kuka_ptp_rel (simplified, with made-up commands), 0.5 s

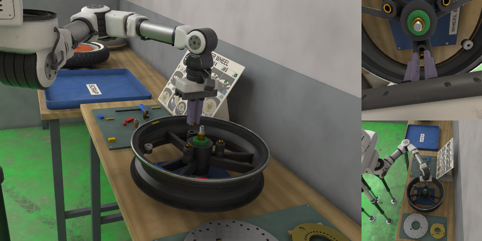R joints -61 97 87 120 82 89 24, 660 7 153, 0 0 -100, -99 -13 0, 11. Torso joints 656. Base. Camera 249 -801 541, 38 83 -40, 92 -38 8

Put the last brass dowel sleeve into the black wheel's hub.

PTP_REL {A1 0.08, A2 -0.45, A3 0.45, A4 0.13, A5 0.63, A6 -0.18, A7 -0.17}
GRIP(0.0)
SET_torso({t1 -7.2})
